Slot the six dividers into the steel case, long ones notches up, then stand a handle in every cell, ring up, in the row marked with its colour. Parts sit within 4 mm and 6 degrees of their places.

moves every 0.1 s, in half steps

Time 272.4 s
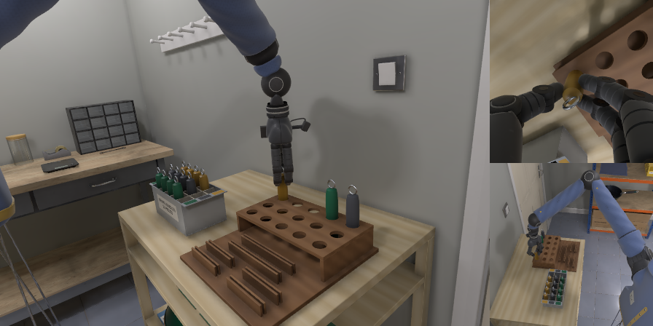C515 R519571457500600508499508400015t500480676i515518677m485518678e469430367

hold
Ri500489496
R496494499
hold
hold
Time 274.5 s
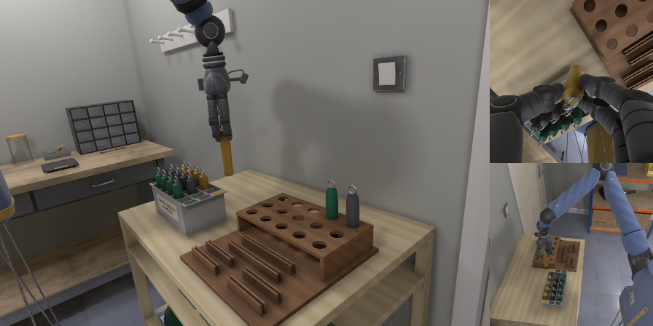C515 R479536464501600507496507400015t500480676i515518677m485518678e456412356

R410510513
R434520511
R461524506499500501500
R482516502
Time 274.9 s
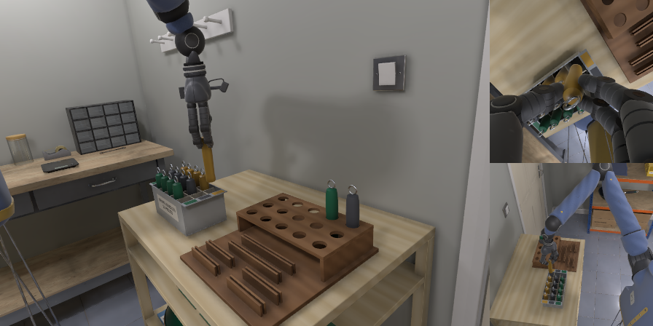C515 R467541465500600507495507400015t500480676i515518677m485518678e456412359

hold
R496496499501500501500
hold
R497498500
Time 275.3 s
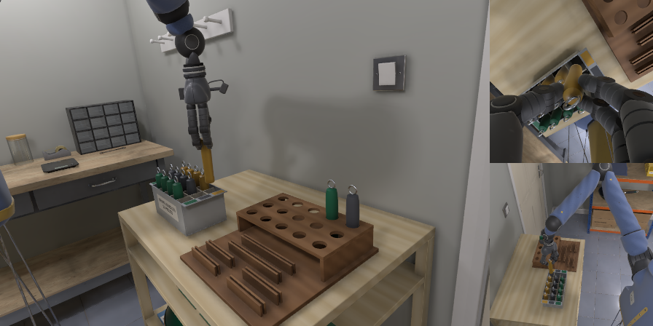C515 R467541465500600507495507400015t500480676i515518677m485518678e457412358

R497510503500496500500
R499522501501492499500
R499532499501492499500
R497538497e518530501
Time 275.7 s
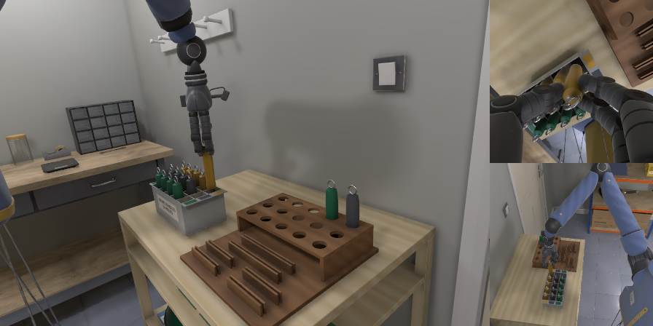C515 R467547465500600508500508400015t500480676i515518677m485518678e458414359

R496544499
R497552500
R497562500
R497570500
